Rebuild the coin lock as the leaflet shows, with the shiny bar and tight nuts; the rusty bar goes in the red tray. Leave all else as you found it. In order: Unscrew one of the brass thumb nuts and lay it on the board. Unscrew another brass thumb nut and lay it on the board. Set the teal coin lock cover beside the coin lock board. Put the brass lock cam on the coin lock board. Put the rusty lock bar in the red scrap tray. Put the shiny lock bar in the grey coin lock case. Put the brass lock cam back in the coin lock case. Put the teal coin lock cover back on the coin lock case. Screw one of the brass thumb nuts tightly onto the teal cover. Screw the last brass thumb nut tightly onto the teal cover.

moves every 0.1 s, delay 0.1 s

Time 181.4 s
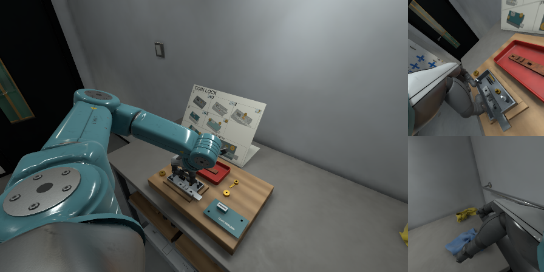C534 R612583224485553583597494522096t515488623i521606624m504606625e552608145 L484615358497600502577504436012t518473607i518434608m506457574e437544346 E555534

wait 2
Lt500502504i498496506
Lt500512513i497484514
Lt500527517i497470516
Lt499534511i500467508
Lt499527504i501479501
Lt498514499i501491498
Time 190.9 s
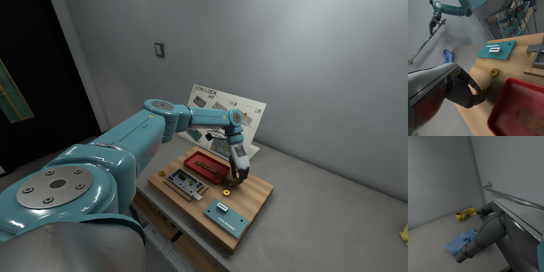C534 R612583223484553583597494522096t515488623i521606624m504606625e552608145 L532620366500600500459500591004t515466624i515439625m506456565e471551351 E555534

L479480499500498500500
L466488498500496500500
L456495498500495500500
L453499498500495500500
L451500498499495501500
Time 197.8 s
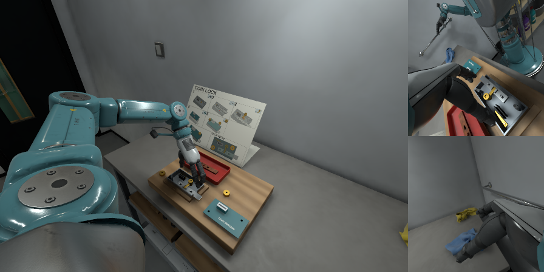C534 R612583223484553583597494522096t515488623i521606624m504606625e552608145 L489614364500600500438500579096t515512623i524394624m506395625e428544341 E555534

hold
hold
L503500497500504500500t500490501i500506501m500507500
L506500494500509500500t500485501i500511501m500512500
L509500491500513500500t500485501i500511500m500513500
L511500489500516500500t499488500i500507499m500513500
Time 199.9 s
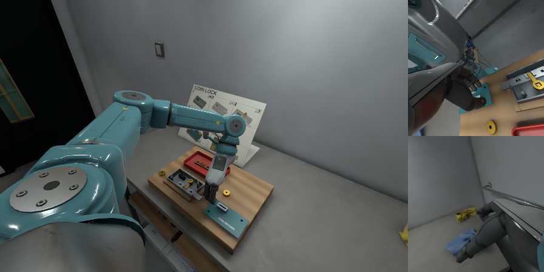C534 R612583223485553583597494522096t515488623i521606624m504606625e552608145 L511614341500600500543500590025t515473624i524432625m506433625e460547351 E555534

L511500488500517500500t500502500i500499500
L509501490500514500500
L507502493500510500500
L504506496500505500500
L501508499500502500500
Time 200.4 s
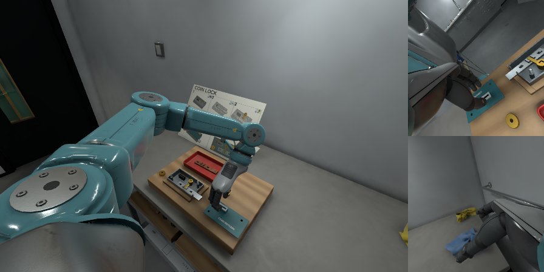C534 R612583223485553583597494522096t515488623i521606624m504606625e552608145 L516615336500600500564500577028t515475624i524431626m506432625e468548351 E555534

L500506500
hold
hold
hold
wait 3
L501506501
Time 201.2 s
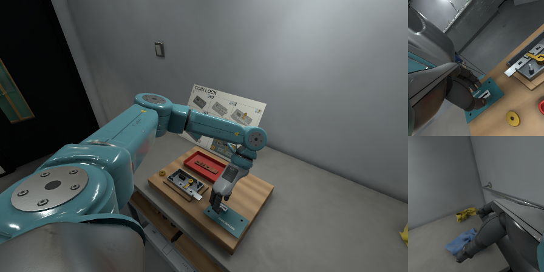C534 R612583223485553583597494522096t515488623i521606624m504606625e552608145 L516617336500600500564500576028t515475624i524431626m506432625e468549351 E555534

L502511502500499500500
L501512502
L501509501
L500508500
L500507500
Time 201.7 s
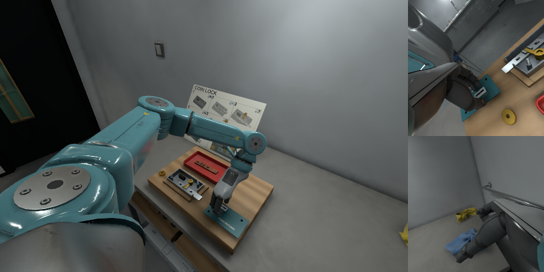C534 R612583223485553583597494522096t515488623i521606624m504606625e552608145 L516622337500600500564500577028t515475624i524431626m506432625e470551351 E555534

L500504500
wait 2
Lt500497500i500503500m500503500
Lt500495500i500506500m500505500
Lm500505500
Lt500496500i500506500m500505500
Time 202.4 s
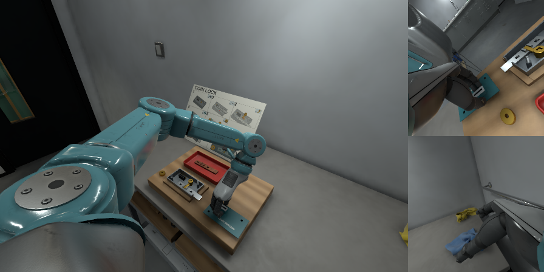C534 R612583223484553583597494522096t515488623i521606624m504606625e552608145 L516623337500600500564500577022t515472624i524435626m506435626e470552351 E555534

Lt500496500i500506500m500505500
Li500506500m500506500
Lt500496500m500506500
Lt500495499i499503499m500502499
Lt501485495i498507497m500506496
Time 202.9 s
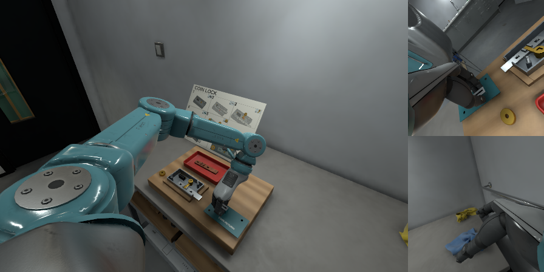C534 R612583223485553583597493522096t515488623i521606624m504606625e552608145 L516623337500600500564500577013t515469625i524441626m506441626e470551351 E555534

Lt503476490i498511495m499510494
Lt503475490i498512495m499511494
Lt503475490i498513495m499512494
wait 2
L500490500i497513495
L500480500
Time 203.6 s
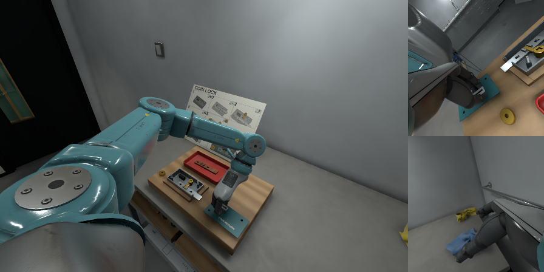C534 R612583223484553583597494522096t515488623i521606624m504606625e552608145 L516622336500600500564500577010t515467624i525442625m506441625e469551351 E555534

L498473502
L495473505e491487501
L487479513e486488501
L477487521e479493500
L470495528e474496499
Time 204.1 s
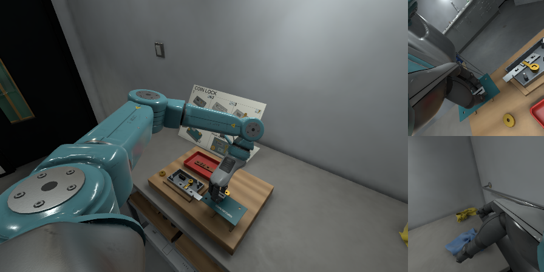C534 R612583224484553583597494522096t515488623i521606624m504606625e551608145 L511611342500600500564500577010t515467624i524442625m506441625e463546351 E555534

L467498531
L466500532
L466500533
L466500533500501501500
L466500532
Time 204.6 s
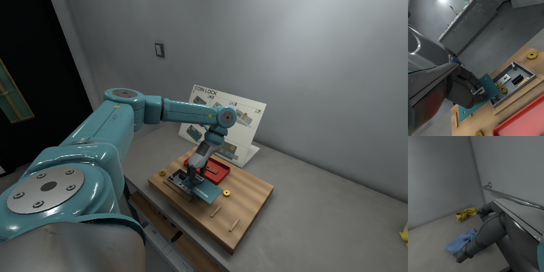C534 R612583224484553583597494522096t515488623i521606624m504606625e551608145 L493610359500600500564500577010t515467624i524442625m506441625e450545350 E555534

L469500529
L474501525
L483506516
L492510508
L498508502
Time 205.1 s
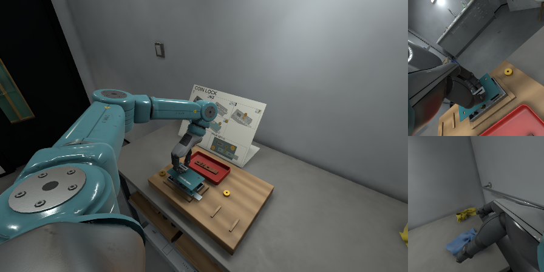C534 R612583224485553583597493522096t515488623i521606624m504606625e551608145 L482613369500600500564500577010t515467624i524442625m506441625e446546349 E555534

hold
hold
hold
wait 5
L499501500500499500500
L499503499500498500500
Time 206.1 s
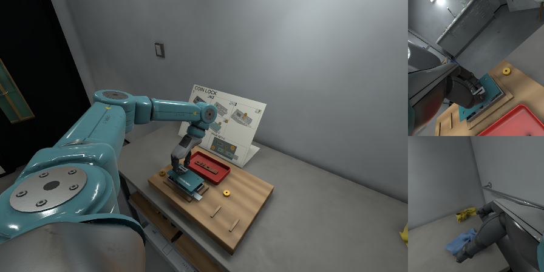C534 R612583224484553583597494522096t515488623i521606624m504606625e551608145 L482614369500600500564500577010t515467624i524442625m506441625e446546349 E555534

L499504499
L499504500
L500504500
L500504500
hold
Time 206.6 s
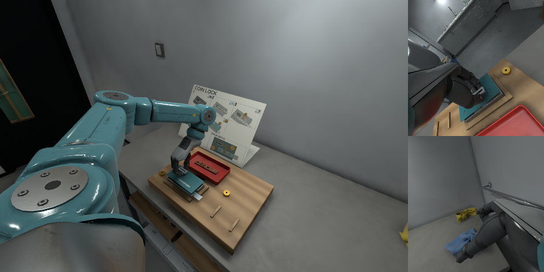C534 R612583224484553583597494522096t515488623i521606624m504606625e551608145 L481616369500600500563500578010t515467624i524442625m506441625e446546349 E555534

hold
hold
L500502500
L500505500
L500506500
L500505500
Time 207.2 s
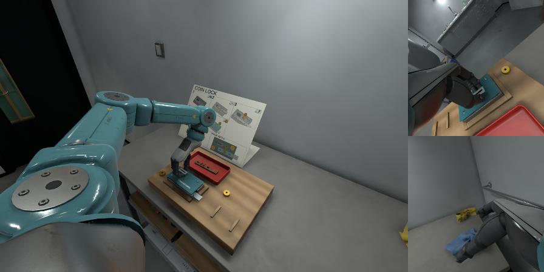C534 R612583224485553583597494522096t515488623i521606624m504606625e551608145 L481617369500600500563500578010t515467624i524442625m506441625e447547349 E555534

L500503500
hold
hold
Lt502481493i498510496m499509496
L500500500500499500500t501493498i499503499m500503499
Lt500501500i500499500m500499500
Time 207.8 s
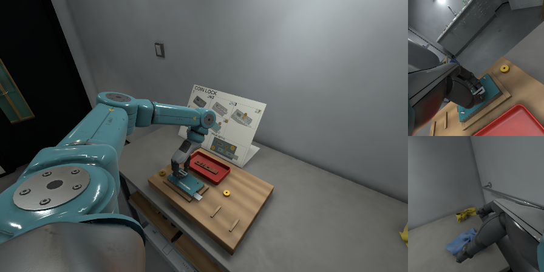C534 R612583224484553583597494522096t515488623i521606624m504606625e551608145 L481619369500600500563500578011t515467624i524442625m506441625e447547349 E555534

L500498500t500501500i500499500m500499500
L500489500500499499500t500501500i500498500m500498500
L498481500500494499500t500502500i500498500m500498500
L493484502500478500500t500505500i500493500m500494500
L489493504500463500500t500507500i500491500m500492500
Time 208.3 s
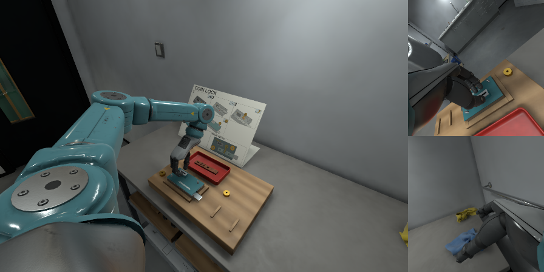C534 R612583224484553583597493522096t515488623i521606624m504606625e551608145 L480613370500600500551500586019t515471624i524438625m506437625e444546348 E555534

L486499506500454500500m500493500
L486500506500451500500
L486499505500450500500
L485500505500450500500
L485500506500451500500
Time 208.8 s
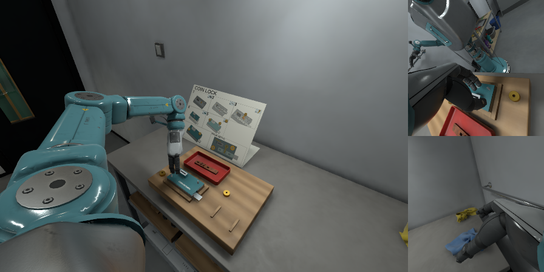C534 R612583224484553583597494522096t515488623i521606624m504606625e551608145 L473613372500600500466499594031t515476624i524430625m506430626e430544342 E555534

Re500501500 L485500506500451499500e464495478
L486499505500450499500
L486500504500450499500
L485500504500451500500
L486500505500451500500e468493466
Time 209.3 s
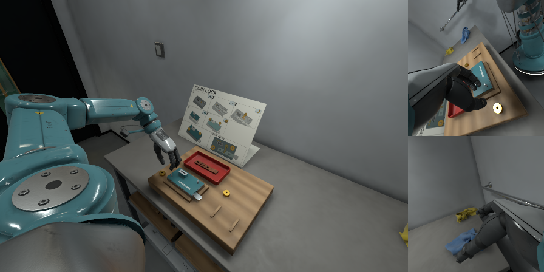C534 R612583223484553583597494522096t515488623i521606624m504606625e552608145 L465612375499600500405499531031t515476624i524430625m506430626e412540328 E555534

L487500505500451500500
L487501504500453499500
L489506503501461499500
L492512502501472499500
L496517502500485500500
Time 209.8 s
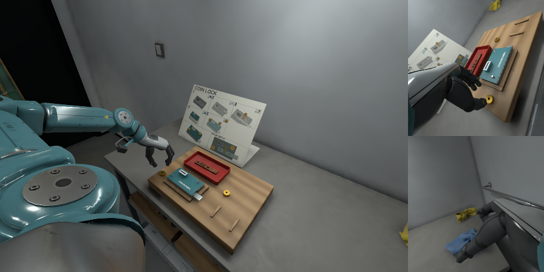C534 R612583224485553583597493522096t515488623i521606624m504606625e552608145 L459615377500600500409500458031t515476624i524430625m506430626e403533317 E555534

L499518501500494500500
L500511500
L500504500
hold
L500500500
hold
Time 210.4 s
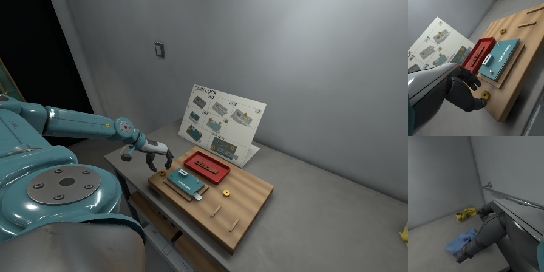C534 R612583223484553583597494522096t515488623i521606624m504606625e552608145 L459620378500600500412500453031t515476624i524430625m506430626e403534318 E555534

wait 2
L500506500
L501511500e501509503
L501512500e502508504
L501509500e501505502
L500508500
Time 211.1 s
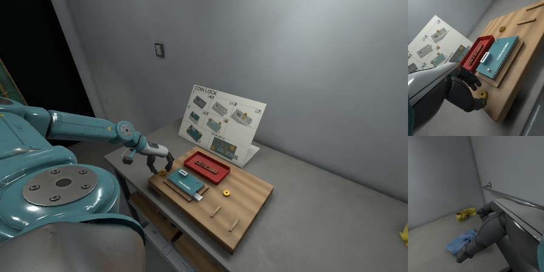C534 R612583223484553583597494522096t515488623i521606624m504606625e552608145 L459624378500600500412500453031t515476624i524430625m506430626e404536319 E555534

L500507500
hold
hold
L500500500
hold
hold
